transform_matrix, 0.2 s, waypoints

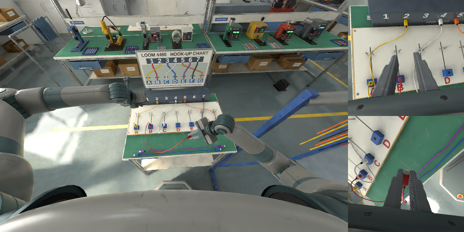R 437 -105 949, 22 41 -89, -80 -44 -40, 13. L 614 185 1042, 51 -16 -84, 7 -97 23, 32. Base. Head 0 54. Camera 128 0 1595, 58 0 -82, 0 -100 0
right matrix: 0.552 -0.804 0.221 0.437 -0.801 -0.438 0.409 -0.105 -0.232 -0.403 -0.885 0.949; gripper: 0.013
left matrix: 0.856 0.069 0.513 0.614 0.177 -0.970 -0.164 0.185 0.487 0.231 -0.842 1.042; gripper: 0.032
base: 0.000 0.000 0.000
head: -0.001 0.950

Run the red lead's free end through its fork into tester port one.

right matrix: 0.957 -0.272 0.105 0.498 -0.251 -0.585 0.771 0.065 -0.148 -0.764 -0.628 0.959; gripper: 0.000
left matrix: 0.853 0.064 0.519 0.514 0.266 -0.908 -0.325 0.185 0.450 0.415 -0.791 1.022
base: 0.000 0.001 0.000
head: -0.002 0.950
